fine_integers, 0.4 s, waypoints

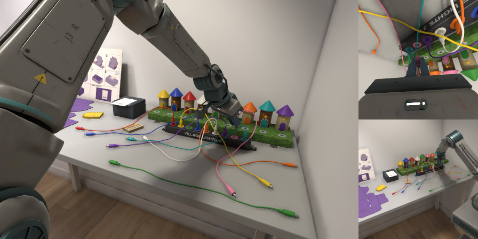R 698 -253 943, 45 -46 -77, 72 70 0, 10. Base. Camera -2 -196 1228, 90 19 -38, 22 -98 3
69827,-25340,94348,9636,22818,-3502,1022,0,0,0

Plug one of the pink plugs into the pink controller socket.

69827,-25340,92548,9605,22815,-3462,0,-5,-1,9
